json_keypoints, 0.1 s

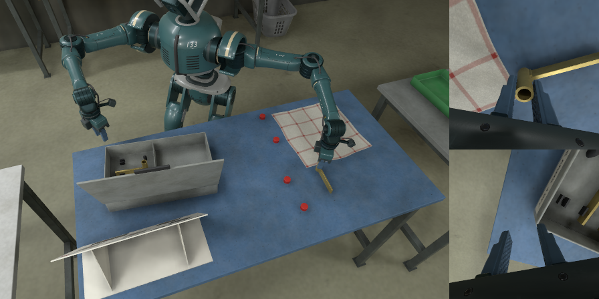R 529 -162 124, -1 0 -100, 30 95 0, 37. L 259 693 45, 0 0 -100, 99 12 1, 22. Base. Camera 1134 599 1075, -59 -22 -77, -37 93 2
{"right": {"points": [530.4, -162.4, 243.7, 520.8, -189.5, 123.8, 537.9, -135.4, 123.6]}, "left": {"points": [258.2, 692.5, 165.0, 279.6, 695.2, 45.1, 238.0, 690.3, 44.9]}, "base": [0.0, 0.0, 0.000]}

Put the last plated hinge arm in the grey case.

{"right": {"points": [527.4, -167.2, 245.7, 517.6, -194.3, 125.8, 535.0, -140.2, 125.6]}, "left": {"points": [258.0, 692.4, 170.5, 268.9, 693.9, 50.6, 248.6, 691.5, 50.4]}, "base": [0.0, -0.1, 0.000]}
